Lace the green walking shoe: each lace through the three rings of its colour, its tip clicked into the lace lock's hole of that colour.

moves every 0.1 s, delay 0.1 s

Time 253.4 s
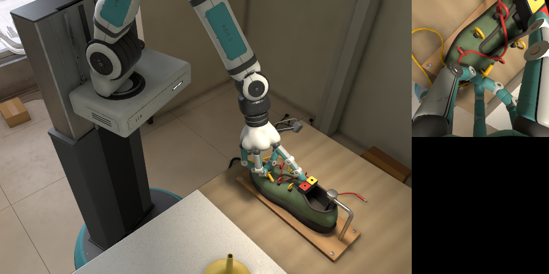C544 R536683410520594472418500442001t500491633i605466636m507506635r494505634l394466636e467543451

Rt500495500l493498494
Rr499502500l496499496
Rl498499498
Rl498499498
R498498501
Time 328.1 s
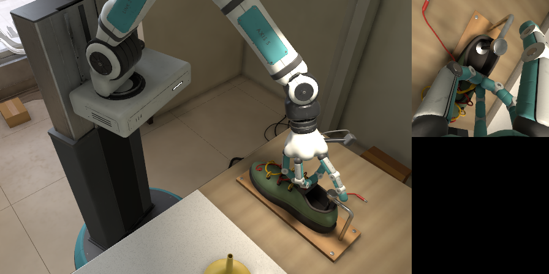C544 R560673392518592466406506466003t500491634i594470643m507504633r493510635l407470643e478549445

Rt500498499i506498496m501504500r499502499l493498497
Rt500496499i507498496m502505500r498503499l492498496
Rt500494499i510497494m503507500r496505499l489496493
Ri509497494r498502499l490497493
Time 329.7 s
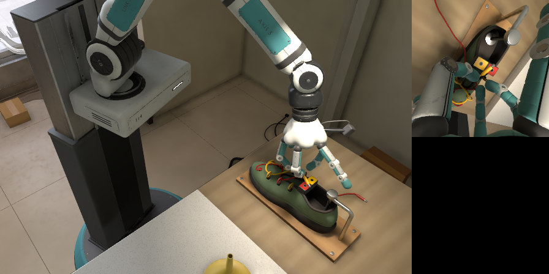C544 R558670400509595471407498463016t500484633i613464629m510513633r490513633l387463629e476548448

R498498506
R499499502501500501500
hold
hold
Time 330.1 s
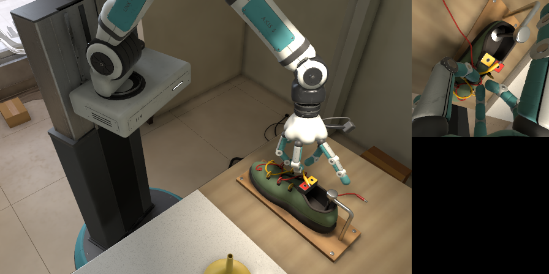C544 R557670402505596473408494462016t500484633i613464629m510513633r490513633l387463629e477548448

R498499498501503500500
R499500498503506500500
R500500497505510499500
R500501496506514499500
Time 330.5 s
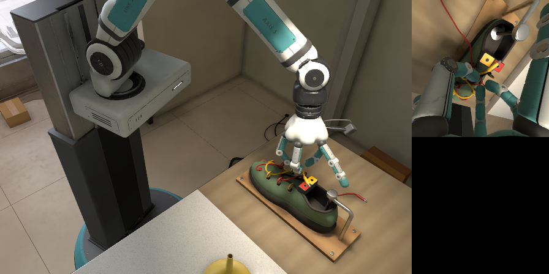C544 R558670402504597476406495467016t500484633i613464629m510513633r490513633l387463629e478549448

R500501495507515499500
R501502496507514499500
R500502497506512499500
R499503497504509499500
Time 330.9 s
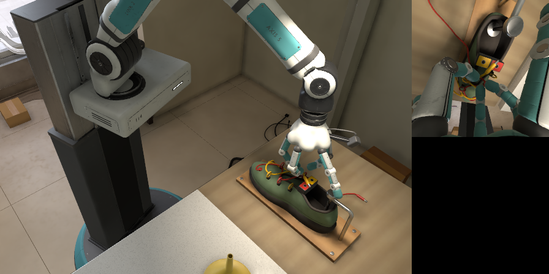C544 R558671400501599485401499488016t500484633i613464629m510513633r490513633l387463629e480551445

R499504498502505499500
R499506499
R499505499
R498503499
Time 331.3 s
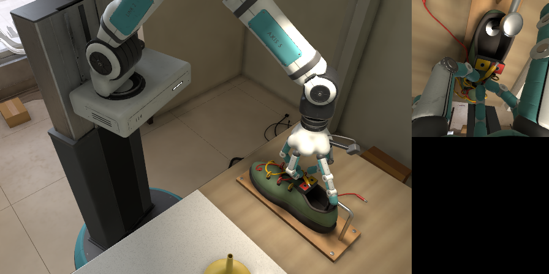C544 R558674400501599488400500495016t500484633i613464629m510513633r490513633l387463629e482553443

R498501499
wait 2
Rt500502500m499499500r501498500
Rt500505500m497496500r503495500
Rt500505500
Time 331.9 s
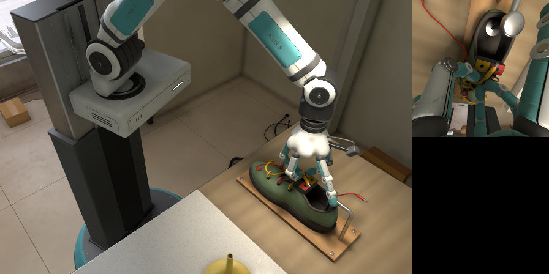C544 R558674400501599488400500495016t500484633i613464629m510513633r491513633l387463629e482553443

Rt500505500m497496500r504495500
Rt500505499m497496499r504495499
Rt500505499m496496499r504495500
Rt500505500m496495501r505494501
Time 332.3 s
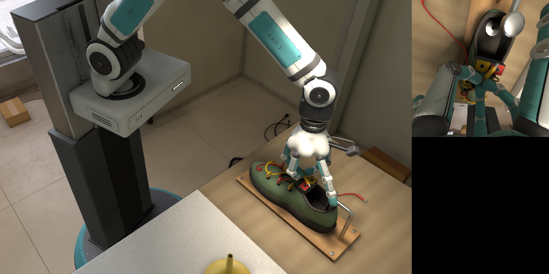C544 R558674400501599488400500495004t500491633i613464629m507508633r494508634l387463629e482553443

Rt500506500m496495502r505494500
Rt500501498m495494499r503497498
Rm494494497
Rt500507495i498500502m495496496r505495496l502501502
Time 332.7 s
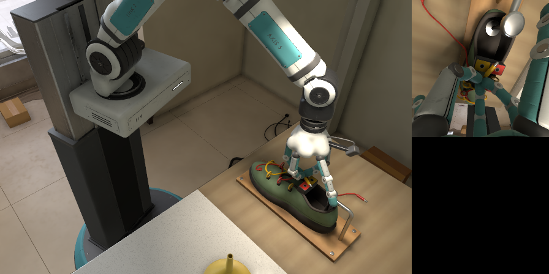C544 R558674400501599488400500495000t500491636i613464629m506505637r495505638l387463629e482553443

Ri496501504l504501504
Ri494502505l505502505
R498498501i494502505
R498497502t500506495i495501504
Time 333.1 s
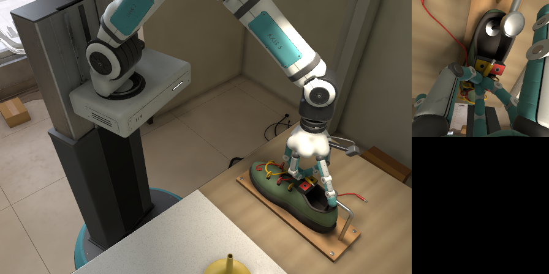C544 R558674400501599488400500495000t500492636i610464632m506505637r494505638l390464632e482553443

R497495503i495502504
R496494505l501500501
R494493509i497501502
R492494511
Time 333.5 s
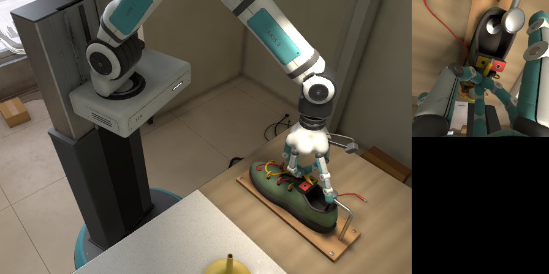C544 R558673401501599488400500495000t500492636i603467637m506505637r494505638l393465634e481552444

R492495510
R493496508
hold
R498499501
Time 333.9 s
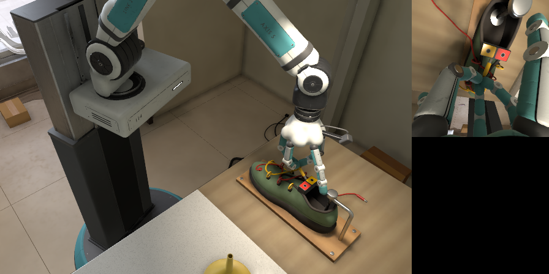C544 R555671406501599488400500494000t500492636i602467638m506505637r494505638l393465635e478549446

hold
hold
hold
R497496498
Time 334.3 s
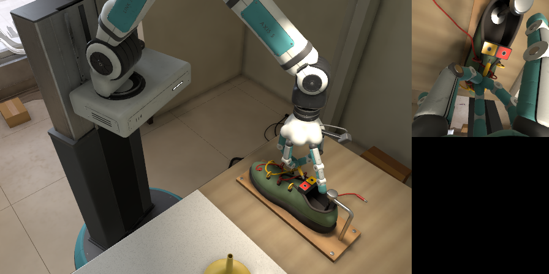C544 R555671406501599488400500495000t500492636i602467638m506505637r494505638l393465635e478549446

R495492497
R492486495
R490482493
R488484492499501500500
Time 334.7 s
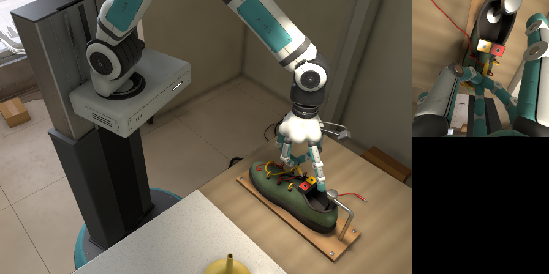C544 R553667404501599488400500495000t500492636i602467638m506505637r494505638l393465635e475548447

R487490493497503500500
R486499497497504500500
R487506502497503500500
R489512508
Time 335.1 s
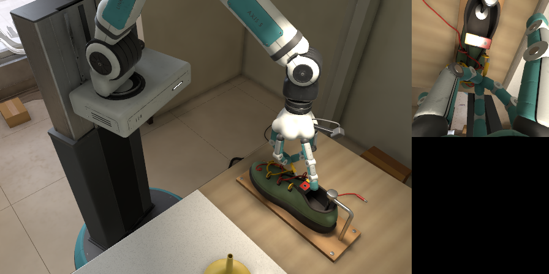C544 R548664402501599484400500499000t500492636i602467638m506505637r494505638l393465635e471545448

R492515511499501500500
R494515509
R496514505
R498510501
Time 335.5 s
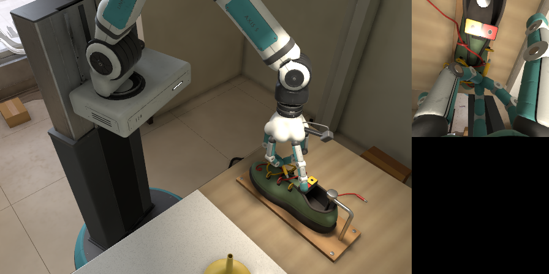C544 R545671406500598483400500500000t500492636i602467638m506505637r494505638l393465635e471545449

R499506499
hold
hold
hold
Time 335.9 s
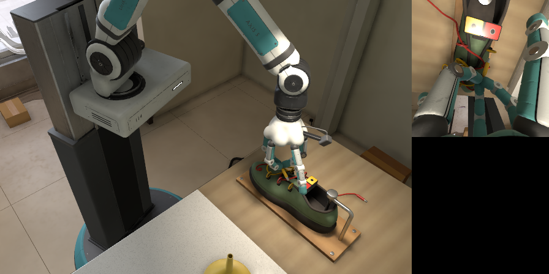C544 R545673406500598483400500500000t500492636i602467638m506505637r494505638l393465635e473546448

hold
R499501498
R501502495
R502503493
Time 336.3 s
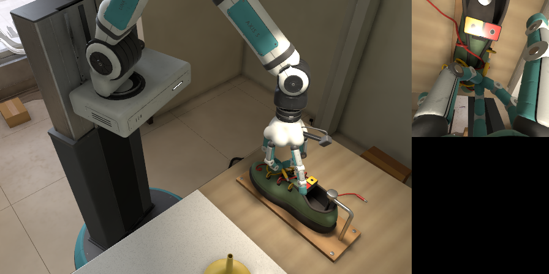C544 R545674406500598483400500500000t500492636i602467638m506505637r494505638l393465635e473546448

R502503493
R502503494
R502503494
R501503494
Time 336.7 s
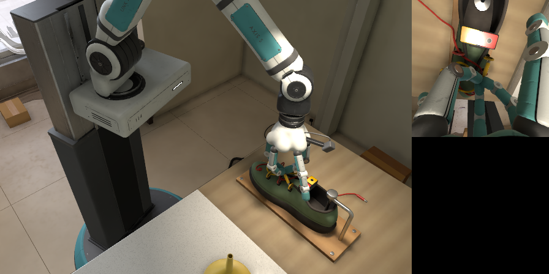C544 R547675403500599483400500500000t500492636i602467638m506505637r494505638l393465635e475548446

R502503494
R502503494
R502503493
R502502493
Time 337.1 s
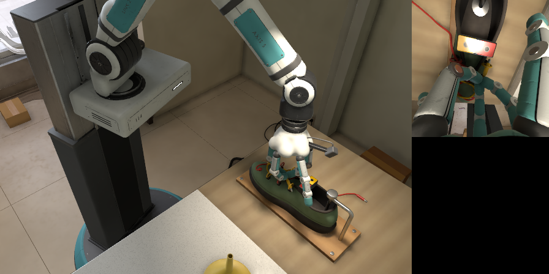C544 R548677400500599483400500500000t500492636i602467638m506505637r494505638l393465635e477549445

R502502494
R502502495
R501501497
R500500498
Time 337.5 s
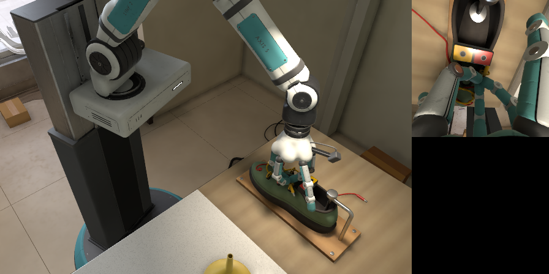C544 R549679398500599483400500500000t500492636i602467638m506505637r494505638l393465635e479551443

hold
hold
hold
hold
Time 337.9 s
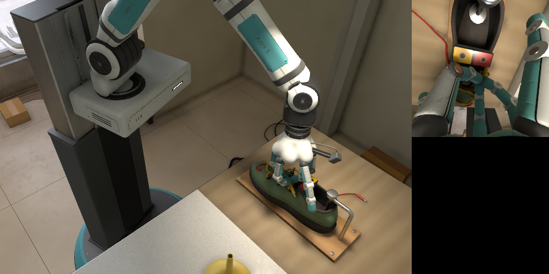C544 R550679398500598483400500500000t500492636i602467638m506505637r494505638l393465635e479551443

Rt500503496i503499498m498499496r503498496l499500499
Rt500497496i507498494m501504496r499504495l496499496
Rt500493497i510497492m504507496r496509498l495498495
Rt500493498i508497493m504507497r497508496l495498495
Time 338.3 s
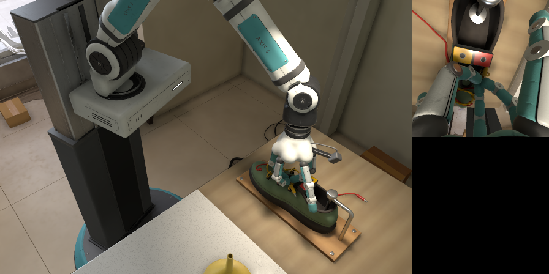C544 R550679398500598483400500500004t500490633i606466635m507507634r493507635l391465633e479551443

Rr498505498
Rr499501498
hold
Rt500499501
R499498500m499500500
R499495501
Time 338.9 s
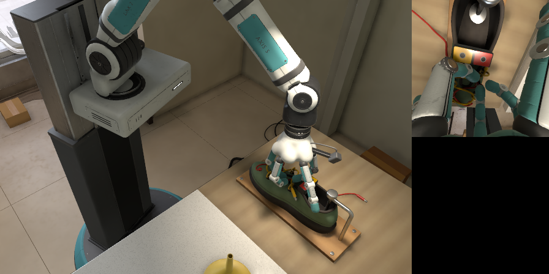C544 R550679398500598483400500500016t500485632i612463629m510513632r490513632l387463629e479551443

R498490503t500499501
R498486504
R498487503
R499490502t500500499
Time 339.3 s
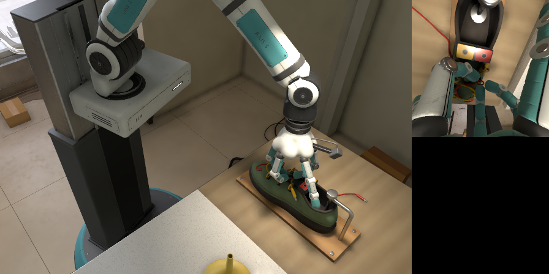C544 R550675399500598483400500500016t500484633i612463629m509513632r490513632l387463629e477549444

R499494501
hold
hold
hold
R498500498502500498500
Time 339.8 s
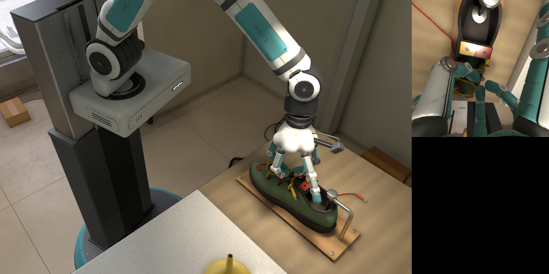C544 R550673400500598483400500500016t500484632i612463629m509513632r490513632l387463629e476549445

R497501497504501495500
R496502495508501492500
R496502494511501489500
R496503492512501487500
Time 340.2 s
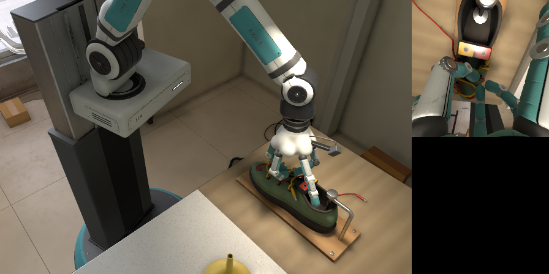C544 R549673399507599489400507501016t500484632i612463629m509513632r490513632l387463629e474548443

R495504492512500487500
R495504492513500487500
R495503492513501487500
R495504492513501487500
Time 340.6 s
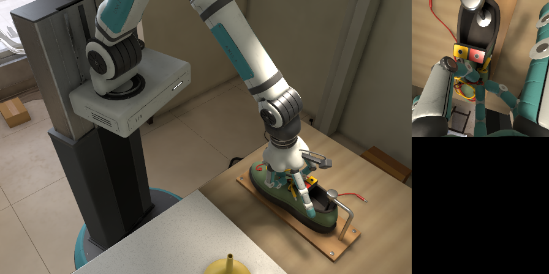C544 R548675396526596507403525505016t500484632i612463629m509513632r490513632l387463629e470548438

R496504493513501486500
R496503493513501486500
R496503493513501487500
R496504493513501487500
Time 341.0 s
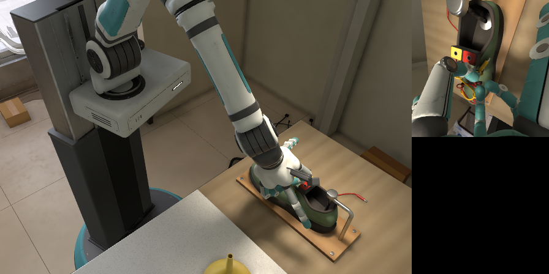C544 R547677393544586524410542513016t500484632i612463629m509513632r490513632l387463629e469551430

R497505494513500486500
R498504495513500486500
R499505496513501487500
R500505496512501487500
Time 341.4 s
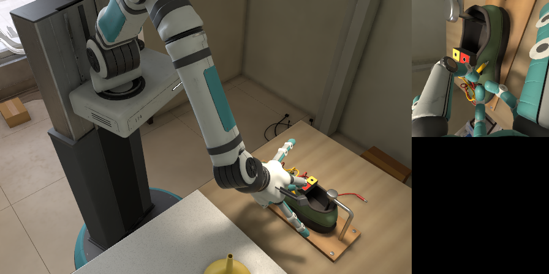C544 R547678391561569539421556523016t500484632i612463629m509513632r490513632l387463629e469557419

R501504496511501488500
R500503497509501491500
R499502498506501494500
R499500500503500497500
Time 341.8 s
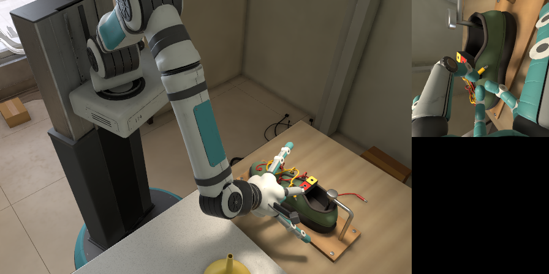C544 R548680389572551548431564534016t500484632i612463629m509513632r490513632l387463629e470565409

hold
hold
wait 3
R500499501
R500499502
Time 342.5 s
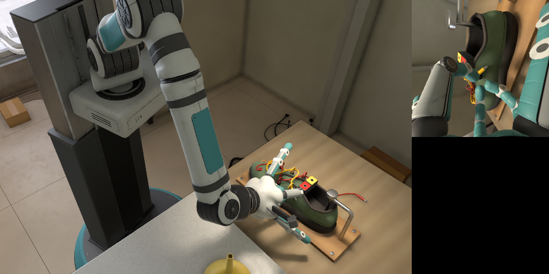C544 R548680389573548549433565536016t500484632i612463629m509513632r490513632l387463629e471567408

hold
hold
hold
R502501500499500499500
R504504501499500497500
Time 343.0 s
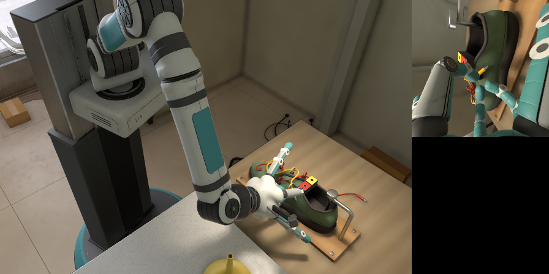C544 R548680390573548549433565536016t500484632i612463629m509513632r490513632l387463629e471567408

R506506502499500497500
R506506502499500498500
R505504503499500498500
R504502504
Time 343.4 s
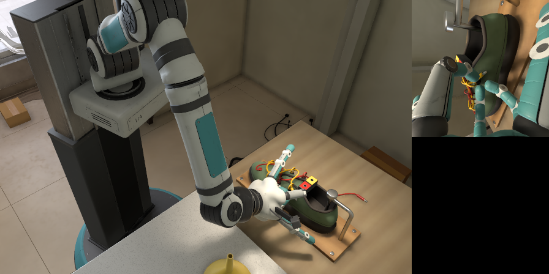C544 R551682390574546548435568535016t500484632i612463629m509513632r490513632l387463629e473569407

R503501503
R502501502
Rt500500501
hold
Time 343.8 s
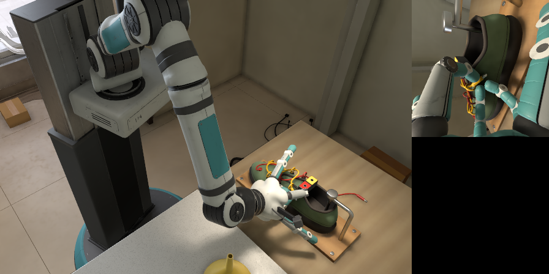C544 R552683391575545548436569535016t500484632i612463629m509513632r490513632l387463629e474570407

Rr500500501
hold
Rt500499501
R500500501502498500500r500501501
R500501501504498500500
R500500500504498500500t500499501
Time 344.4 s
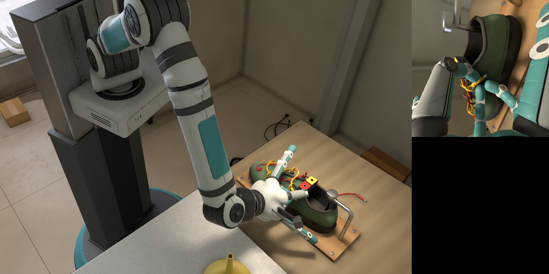C544 R552683391575544549436568535015t500484632i612463629m509513632r491513632l387463629e474571406

R499500500504498499500t500499502
R499500501503499499500
hold
R500498501
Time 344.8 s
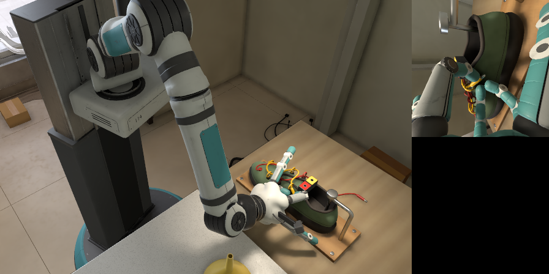C544 R552684390574541553436567538016t500484633i612463629m509513632r491513633l387463629e475574404

Rt500499500r499500500
Rt500502500m500499501r501498500
Rt500506500m498496501r503495500
Rm497496500
Rt500506499m497496499r502495500
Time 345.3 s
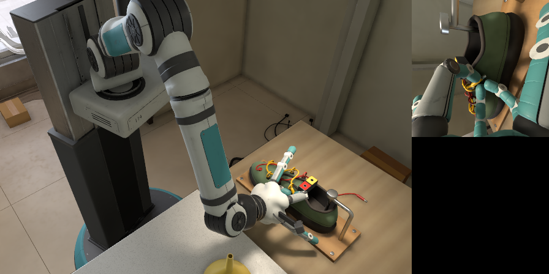C544 R553684390574541553436567538010t500488633i612463629m508511633r493511633l387463629e475573404

Rt500506499m496495499r503495500
Rt500501499r500499499
Rt500502498m498499498r501498498l500500501
Rt500505495i497501503m497497495r503496495l503501503
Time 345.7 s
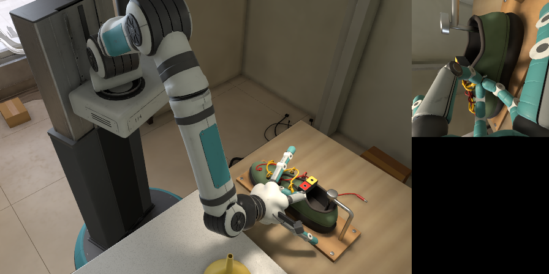C544 R552684390574541553436567538005t500491634i612463629m507509634r493509634l387463629e474573404

Rt500508494i494502505m496495494r504494495l506502505
Ri494502505l506502505
Ri494502505l506502505
Ri494502505l506502505
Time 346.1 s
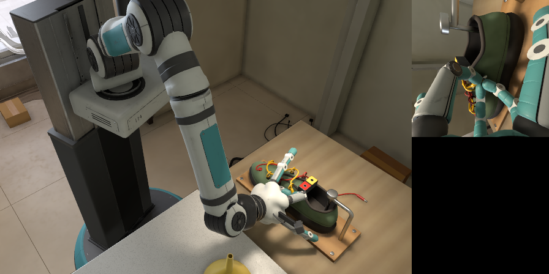C544 R553684390574541553436567538005t500491633i607465634m507510633r494510633l393465634e475573404

Ri494502504l506502505
Ri494502504l506502504
Ri494502504l506502504
Ri494502504l507502504
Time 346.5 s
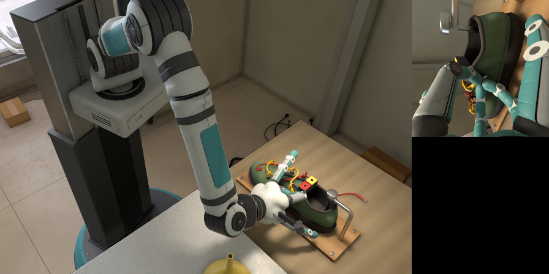C544 R553684390574541553436567538005t500491633i600467639m507510633r494510633l400467639e475573404

R499499502i493502504l507502504
Ri493502504
Ri495502503l505502502
R499499501
